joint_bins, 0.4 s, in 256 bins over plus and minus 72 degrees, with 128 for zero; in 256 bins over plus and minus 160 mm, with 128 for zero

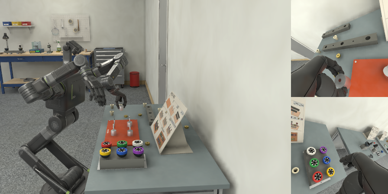R joints 132 71 -93 101 -104 97 -128, 473 -431 321, 0 0 -100, 88 -47 0, 96, tips 15 -12 123, 21 106 124, 4 106 125, -13 107 122, -28 104 102. L joints 123 16 -112 119 91 -99 154, 398 95 127, 0 0 -100, -53 -85 0, 27, tips 15 -24 124, 24 -66 126, 6 -66 125, -10 -43 56, -22 -42 51. Torso joints 225. Base. Camera 1093 -1653 706, -27 93 -26, 96 28 -1

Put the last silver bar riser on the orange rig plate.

128 128 128 128 128 128 128 255 128 128 128 128 128 128 128 128 128 128 128 128 128 128 128 124 102 134 104 134 125 128 33 128 128 128 128 128 128 128 128 128 128 128 128 128 128 128 128 128 128 128
